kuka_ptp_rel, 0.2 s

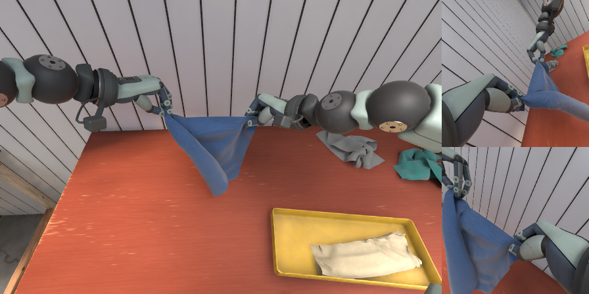R joints 119 57 80 125 43 8 -21, 490 -84 1185, 8 56 -82, 96 18 22, 0, tips 12 38 103, 19 43 106, 3 38 106, -11 38 102. L joints 118 57 88 112 42 -18 -65, 488 93 1226, 9 -38 -92, -59 73 -35, 0, tips 10 -37 104, 18 -40 105, 3 -40 105, -10 -38 102. Torso joints 803. Base. Head -3 50. Camera 131 -4 1531, 64 -3 -77, -5 -100 0

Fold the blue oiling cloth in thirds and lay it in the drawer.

R: PTP_REL {A1 3.41, A2 -1.26, A3 0.34, A4 0.04, A5 3.92, A6 -0.94, A7 -0.33}
L: PTP_REL {A1 0.79, A2 0.13, A3 -0.51, A4 2.33, A5 1.91, A6 3.95, A7 4.12}
